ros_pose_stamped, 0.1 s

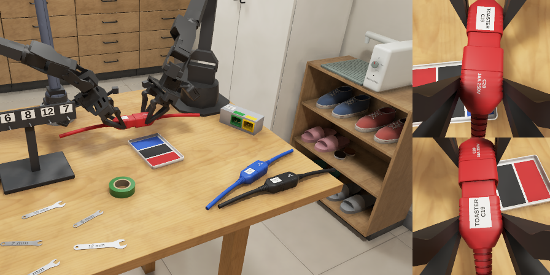R 233 112 76, 8 58 -81, 100 -9 4, 35. L 239 189 82, 3 -49 -87, -99 7 -7, 37. Camera 1174 -227 619, -72 48 -50, 51 86 8
right_pose: {position: {x: 0.2332, y: 0.1122, z: 0.0758}, orientation: {x: -0.699, y: -0.646, z: -0.239, w: 0.194}}
right_gripper: {position: 0.0350}
left_pose: {position: {x: 0.2392, y: 0.1890, z: 0.0816}, orientation: {x: 0.653, y: -0.715, z: 0.194, w: 0.159}}
left_gripper: {position: 0.0370}

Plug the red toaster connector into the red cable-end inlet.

right_pose: {position: {x: 0.2324, y: 0.1113, z: 0.0750}, orientation: {x: -0.697, y: -0.649, z: -0.236, w: 0.192}}
right_gripper: {position: 0.0250}
left_pose: {position: {x: 0.2379, y: 0.1859, z: 0.0805}, orientation: {x: 0.653, y: -0.715, z: 0.193, w: 0.160}}
left_gripper: {position: 0.0320}
